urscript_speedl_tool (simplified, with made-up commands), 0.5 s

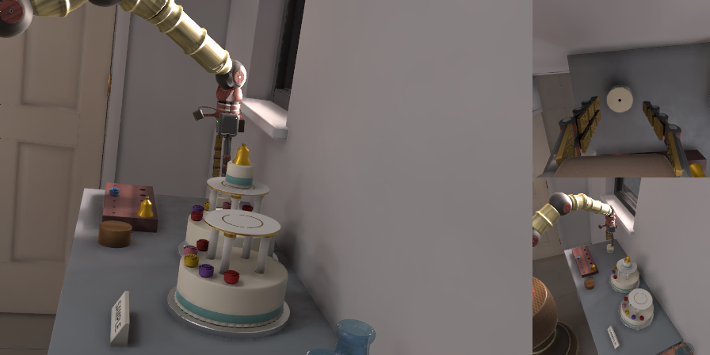R -62 402 1696, 5 100 3, 18 2 -98, 78. Base. Camera 509, 3 22 97, 99 -15 0

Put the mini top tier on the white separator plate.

speedl(in_tool([0.004, -0.009, 0.028, -0.03, -0.09, -0.06]), a=5)
rq_move(104)
set_base([0.000, 0.000, 0.000])
